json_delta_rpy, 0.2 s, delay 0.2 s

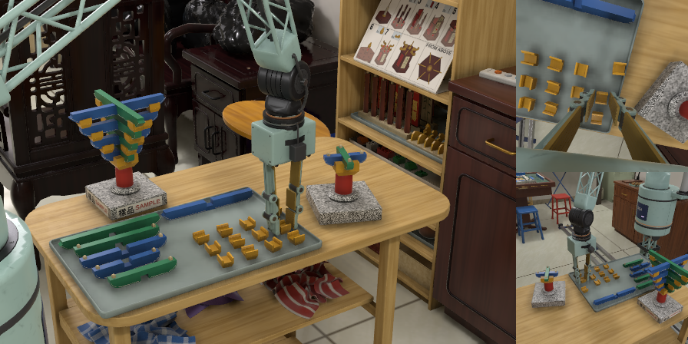R 788 349 37, 0 0 -100, 100 9 0, 37. Base. Camera -79 -1015 923, 46 78 -43, 86 -51 -1

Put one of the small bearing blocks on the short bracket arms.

{"arm": {"position": {"x": 0.3, "y": 0.1, "z": 5.7}, "grip": 0.00}}
